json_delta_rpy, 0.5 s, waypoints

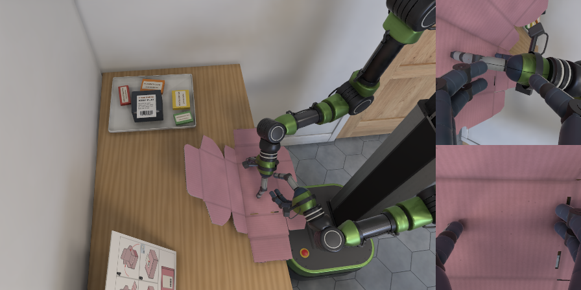R 469 -37 19, 20 -1 -98, 9 -100 2, 112, tips 0 -65 145, 12 63 147, -12 64 146. L 425 48 138, 47 -76 -45, -2 -52 85, 50, tips 0 34 146, 12 -33 147, -12 -33 147. Base. Camera 720 469 1123, -10 -52 -85, -99 13 4

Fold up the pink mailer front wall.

{"right": {"position": {"x": 0.6, "y": -1.4, "z": -13.4}, "rotation": {"roll": 0.1, "pitch": -0.2, "yaw": 0.1}, "grip": 0.77, "thumb": {"thumb_x": 0.0, "thumb_y": 10.1, "thumb_z": 3.0}, "index": {"index_x": 0.0, "index_y": 0.1, "index_z": -0.5}, "middle": {"middle_x": 0.0, "middle_y": -20.1, "middle_z": 4.0}}, "left": {"position": {"x": -140.4, "y": -29.0, "z": -69.5}, "rotation": {"roll": -6.7, "pitch": 15.2, "yaw": 3.3}, "thumb": {"thumb_x": 0.0, "thumb_y": -0.1, "thumb_z": 0.0}, "index": {"index_x": 0.0, "index_y": -0.2, "index_z": 0.0}, "middle": {"middle_x": 0.0, "middle_y": 0.3, "middle_z": -0.2}}, "base": {"forward": -0.1, "left": 0.0, "turn_left": 0.0}}
